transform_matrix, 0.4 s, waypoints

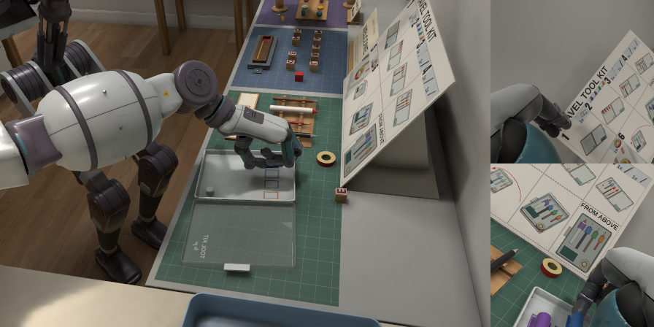R 676 -8 25, 14 10 -99, 85 50 17, 8, tips 24 36 133, 27 75 135, 9 54 91. L 570 408 368, 0 0 -100, -100 0 0, 119, tips 21 14 152, 30 -130 154, 6 -130 154. Camera 1068 -568 643, -48 57 -66, 78 62 -3
right matrix: -0.506 0.851 0.141 0.676 0.862 0.497 0.096 -0.008 0.012 0.170 -0.985 0.025; gripper: 0.008; thumb: 0.024 0.036 0.133; index: 0.027 0.075 0.135; middle: 0.009 0.054 0.091
left matrix: 0.000 -1.000 0.000 0.570 -1.000 0.000 -0.001 0.408 0.001 0.000 -1.000 0.368; gripper: 0.119; thumb: 0.021 0.014 0.152; index: 0.030 -0.130 0.154; middle: 0.006 -0.130 0.154

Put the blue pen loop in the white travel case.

right matrix: -0.507 0.851 0.140 0.675 0.862 0.498 0.096 -0.008 0.012 0.169 -0.986 0.017; gripper: 0.007; thumb: 0.024 0.037 0.133; index: 0.026 0.076 0.134
left matrix: 0.000 -1.000 0.000 0.570 -1.000 0.000 -0.001 0.407 0.001 0.000 -1.000 0.368
